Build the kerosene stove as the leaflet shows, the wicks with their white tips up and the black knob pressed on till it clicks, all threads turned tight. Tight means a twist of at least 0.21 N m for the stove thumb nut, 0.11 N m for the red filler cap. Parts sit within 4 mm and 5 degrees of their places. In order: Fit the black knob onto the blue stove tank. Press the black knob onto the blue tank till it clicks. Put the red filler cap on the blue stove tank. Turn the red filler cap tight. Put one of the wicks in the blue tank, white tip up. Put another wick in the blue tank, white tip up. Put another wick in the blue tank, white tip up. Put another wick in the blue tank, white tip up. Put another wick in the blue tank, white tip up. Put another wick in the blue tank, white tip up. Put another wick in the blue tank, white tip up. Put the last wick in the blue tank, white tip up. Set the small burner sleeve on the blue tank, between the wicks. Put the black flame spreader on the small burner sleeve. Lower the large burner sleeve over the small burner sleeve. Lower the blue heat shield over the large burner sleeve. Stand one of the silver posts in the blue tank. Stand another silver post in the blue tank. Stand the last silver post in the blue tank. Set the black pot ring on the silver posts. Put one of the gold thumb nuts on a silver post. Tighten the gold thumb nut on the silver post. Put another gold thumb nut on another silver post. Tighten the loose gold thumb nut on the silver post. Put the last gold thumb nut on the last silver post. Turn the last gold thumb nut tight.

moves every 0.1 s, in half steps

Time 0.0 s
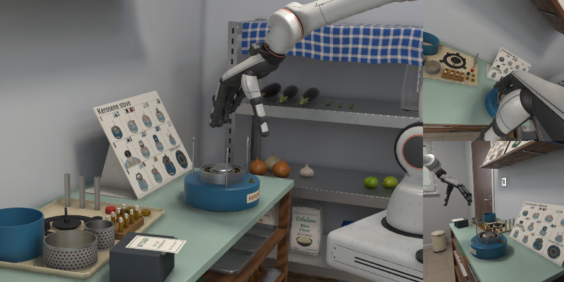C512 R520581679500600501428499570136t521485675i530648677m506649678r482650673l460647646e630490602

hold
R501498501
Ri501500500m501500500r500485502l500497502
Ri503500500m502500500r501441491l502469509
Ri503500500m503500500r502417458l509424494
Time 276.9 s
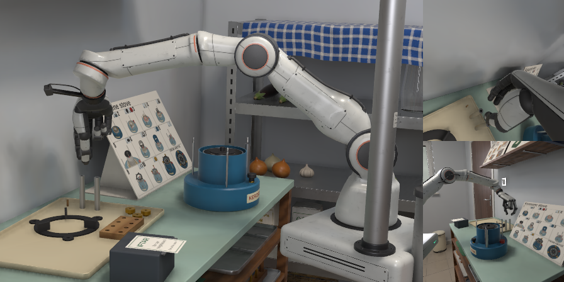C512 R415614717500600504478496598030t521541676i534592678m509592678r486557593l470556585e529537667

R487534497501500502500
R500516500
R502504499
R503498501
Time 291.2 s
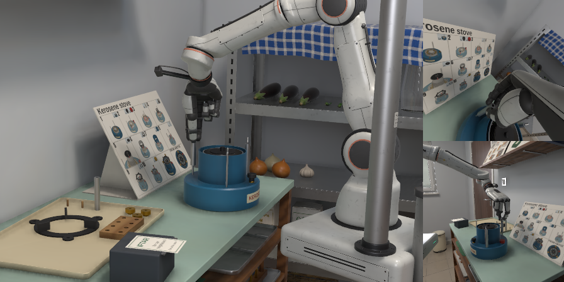C512 R490605752500600503504497600003t522553676i534577678m509577678r486561579l469560572e579505668

R504540500
R504530500
R504520500
hold
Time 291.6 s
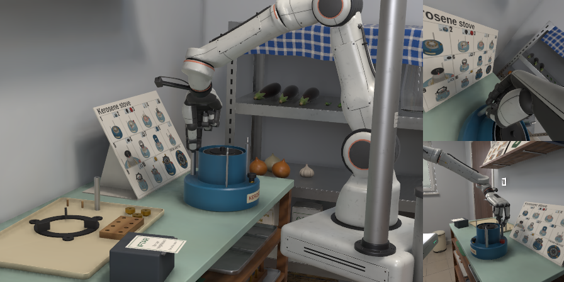C512 R490611751500600503504497600003t522553676i534577678m509576677r486561579l469560572e577505669

hold
hold
Rt502515496i497491497m499493497
Rt501505499i499497499m500498499
Rt500499500i500501500m500501500
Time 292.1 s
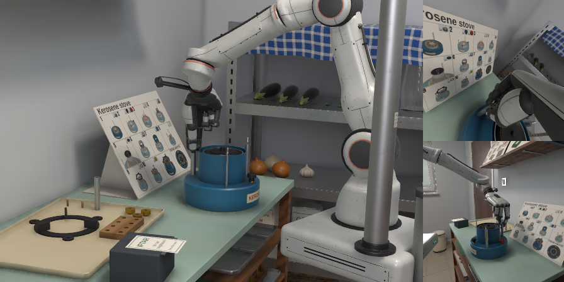C512 R490611751500600503504497600004t522551677i534577678m509577678r486561579l469560572e577505669

R503498501m500502500
R503498501t500499500i500502500m500502500
Rt500498500i500502500m500502500
Rt500495500i500508500m500507500r500499502l500499502
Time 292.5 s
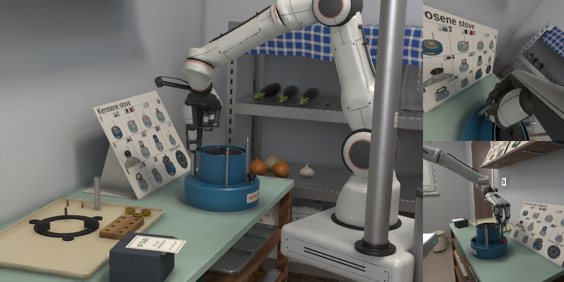C512 R491611752500600503504497600010t522549677i534580678m509579678r486561579l469560572e577505669

Rt499491500i500510500m500510500
Rt499494500r500497509l501497507
Rt499498500i499503500r500498506l501498504
R502494499t499500500i499502500m500503500r500496506l501498508
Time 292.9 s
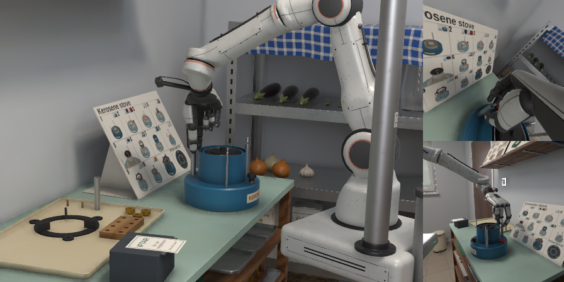C512 R491611752500600503504497600025t521542677i534589678m509589678r486558587l469557578e577505669

R502480499t500499500i500503500m500504500r500498505
R502464499i500503500m500503500l501499506
R496448496500496500500
R486442489500490500500r500501502
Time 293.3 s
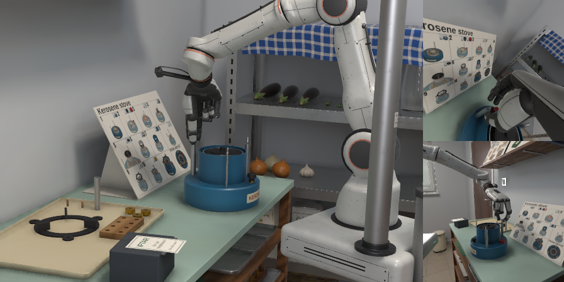C512 R490602751500600504502496600030t521541676i534592678m509592678r486556592l470555584e579505667

R467454478500484500500r500501502
R448472468500480500500
R430496459500476500500
R419508453500472500500
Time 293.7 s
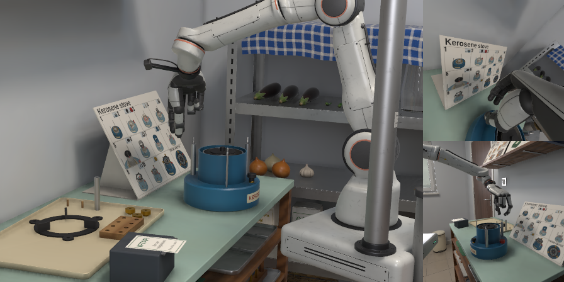C512 R477598743500600504485496599030t521541676i534592678m509592678r486557593l470555585e578505666

R414520449498468501500
R412526448499464503500
R414530449499464503500
R416530448499464503500
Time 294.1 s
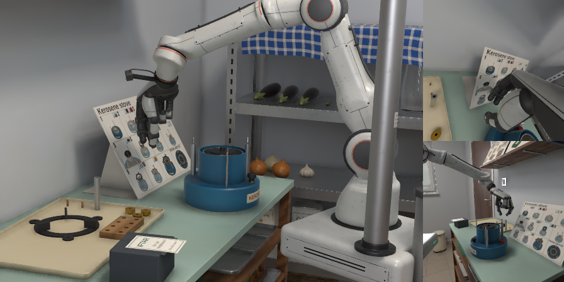C512 R457604732500600504460497592030t521541676i534592678m509592678r486557593l470555585e569508667

R413528447499464503500
R414528449500466504500
R412528450498466505500
R418528452497468504500
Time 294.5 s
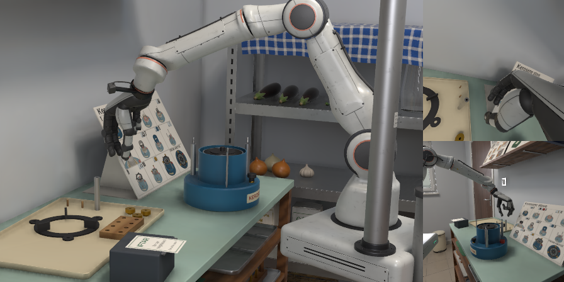C512 R437611720500600503438497578030t521541676i534592678m509592678r486557593l470555585e558513668

R425530457499472503500
R438532461500478504500
R462528477498486505500
R481522489498492505500
